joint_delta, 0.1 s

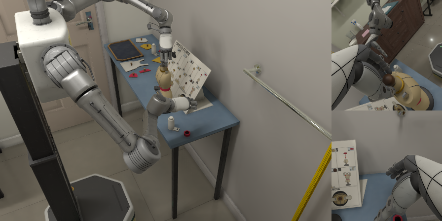R joints 25 48 -66 112 -18 -51 128, 593 -122 989, 34 56 -76, 92 -36 15, 100, tips 9 -7 134, 24 109 135, 7 109 135, -11 110 131. L joints 82 53 -85 97 126 -55 -65, 600 116 1114, 0 0 -100, 34 94 0, 29, tips 15 -28 135, 25 -73 136, 7 -74 135, -11 -44 71. Torso joints 910. Base. Camera 45 -1137 1916, 31 70 -64, 91 -42 -1

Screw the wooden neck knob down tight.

Rm500500500r500500500 L500498500499499500502499t501498500i500502500m500501500r500500500 B500500500
